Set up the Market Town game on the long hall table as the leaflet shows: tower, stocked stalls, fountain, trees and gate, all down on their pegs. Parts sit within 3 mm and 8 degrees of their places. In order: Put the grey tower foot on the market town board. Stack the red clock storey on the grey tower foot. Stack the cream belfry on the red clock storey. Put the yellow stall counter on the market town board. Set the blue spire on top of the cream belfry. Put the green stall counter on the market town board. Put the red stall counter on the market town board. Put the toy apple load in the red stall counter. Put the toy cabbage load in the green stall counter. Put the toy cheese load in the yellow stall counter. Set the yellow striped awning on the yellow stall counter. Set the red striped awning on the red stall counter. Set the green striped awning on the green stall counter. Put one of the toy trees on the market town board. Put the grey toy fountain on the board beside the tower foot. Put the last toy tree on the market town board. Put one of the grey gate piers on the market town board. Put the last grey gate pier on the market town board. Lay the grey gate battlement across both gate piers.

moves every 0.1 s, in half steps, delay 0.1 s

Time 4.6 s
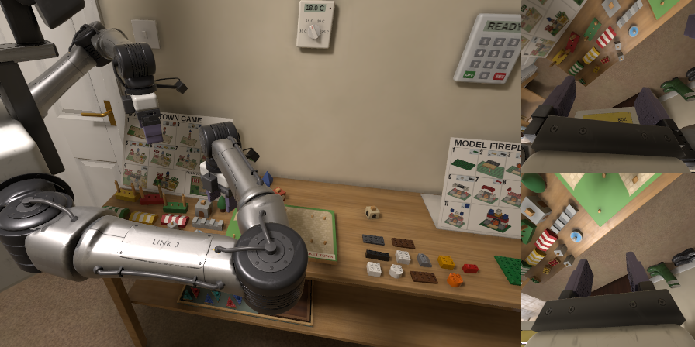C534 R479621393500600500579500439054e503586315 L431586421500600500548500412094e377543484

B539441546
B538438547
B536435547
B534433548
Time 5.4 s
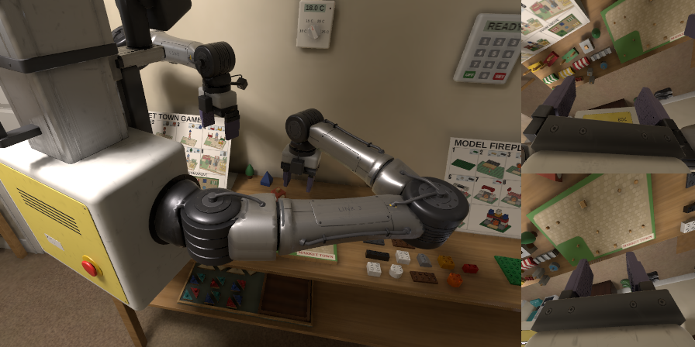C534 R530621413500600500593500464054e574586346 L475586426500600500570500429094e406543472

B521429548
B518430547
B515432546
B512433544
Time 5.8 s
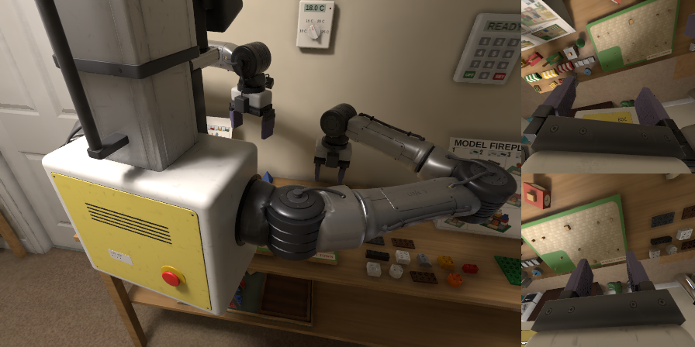C534 R550621420500600500597500476054e606586362 L494586426500600500579500438094e421543463

B509436543
B507438542
B505441540
B503445538
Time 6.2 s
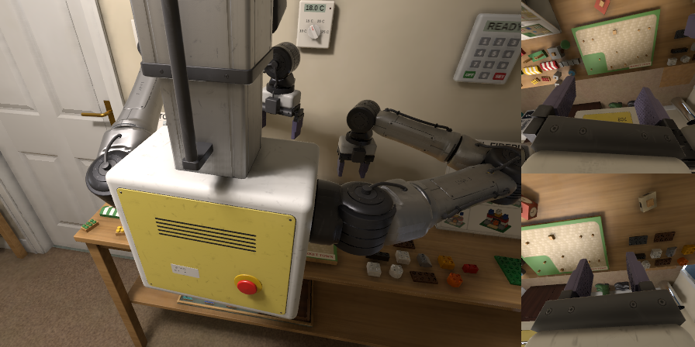C534 R570621428500600500600500490054e631586376 L514586425500600500587500451094e435543452

B501448536
B500452534
B499456531
B497460529
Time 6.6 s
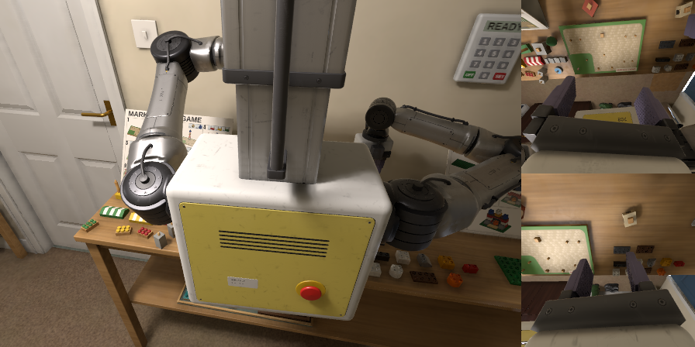C534 R582621432500600500600500501054e649586389 L527586424500600500592500460094e446543442

B497464526
B497468523
B496472520
B497477517
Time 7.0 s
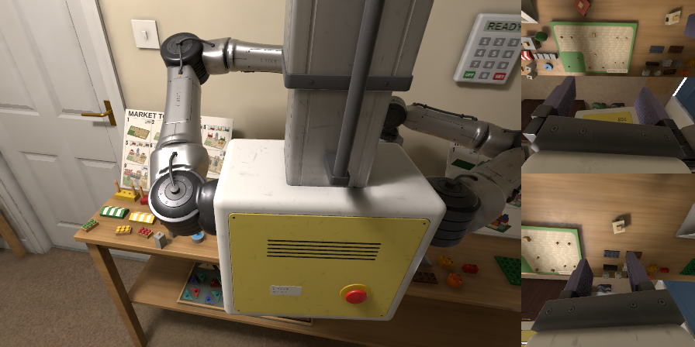C534 R589621435500600500600500508054e661586397 L535586423500600500594500466094e454543434

B498482514
B497486512
B498490508
B499494504
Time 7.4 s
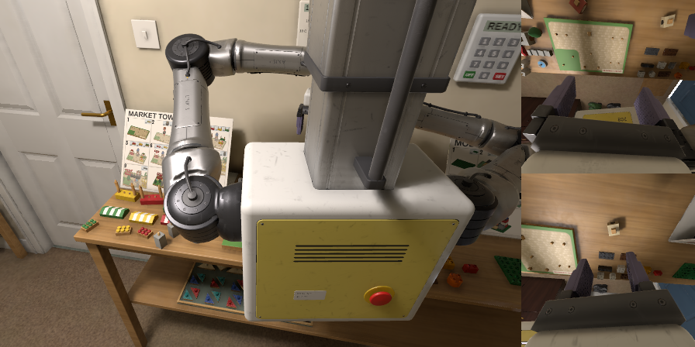C534 R594621436500600500599500512054e667586402 L539586422500600500596500471094e458543430

hold
hold
hold
hold
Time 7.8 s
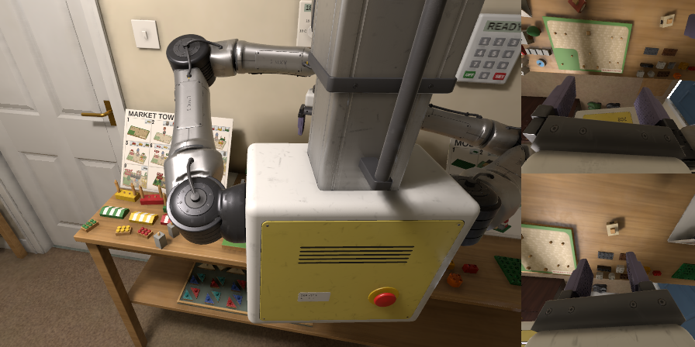C534 R594621436500600500599500513054e668586402 L540586421500600500596500471094e459543429

hold
hold
R500506500e500506500 L500506500e500506500
R500520500e500520500 L500520500e500520500
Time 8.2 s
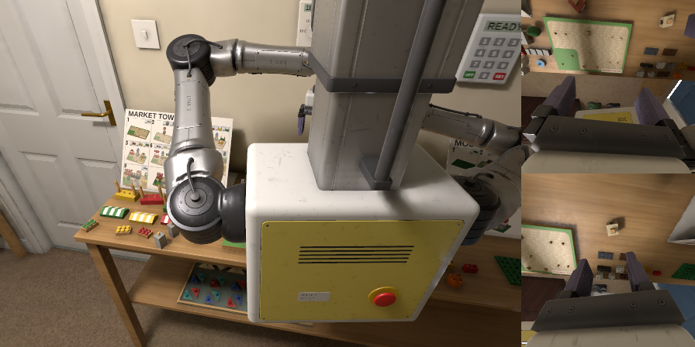C534 R594621436500600500599500513054e668586402 L540586422500600500596500471094e459543429

R500538500e500536500 L500538500e500536500
R500550500e500546500 L500550500e500546503
R500548500e500546500 L500550500e500546503
R500544500e500542500 L500544500e500542500
